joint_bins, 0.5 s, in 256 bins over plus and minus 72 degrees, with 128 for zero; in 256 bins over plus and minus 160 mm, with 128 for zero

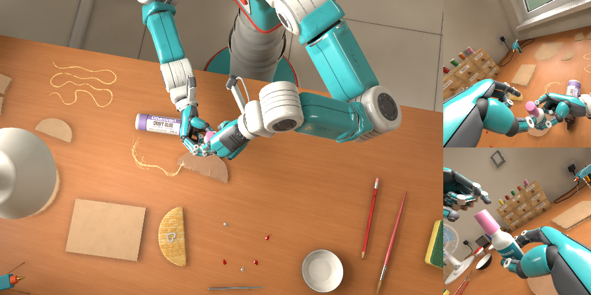R joints 53 -4 -74 78 -142 5 -86, 312 241 863, -34 94 1, 94 34 0, 16, tips 10 16 83, 15 42 83, 4 43 83, -7 28 37, -14 27 34. L joints -2 75 41 130 84 -82 55, 310 244 945, 10 -40 -91, -97 -24 0, 22, tips 10 -9 82, 10 -53 83, 4 -29 49, -7 -27 43, -14 -26 39. Torso joints 250. Camera 398 400 1701, -12 -17 -98, -82 57 0

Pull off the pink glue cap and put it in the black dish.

128 128 128 128 128 128 128 3 128 128 128 128 128 128 128 128 128 128 128 128 128 128 128 123 129 119 132 117 133 131 78 128 127 128 128 129 128 128 128 128 128 128 128 128 128 128 128
